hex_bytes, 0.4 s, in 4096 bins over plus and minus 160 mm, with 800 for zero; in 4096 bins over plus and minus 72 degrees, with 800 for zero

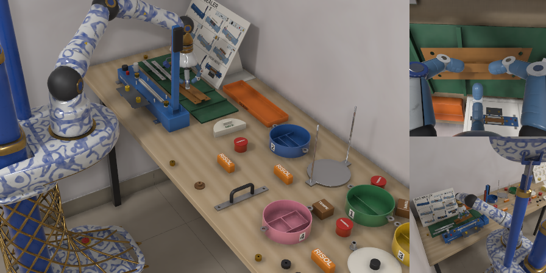R -72 1195 2048, 3 100 -6, -4 6 100, 40, tips 0 -31 134, 23 13 132, -23 13 132. Base. Camera 1245, 0 58 82, 100 0 0

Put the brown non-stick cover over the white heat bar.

7ED8248C77F2800800B9680081E7F2800800800800800800800800800
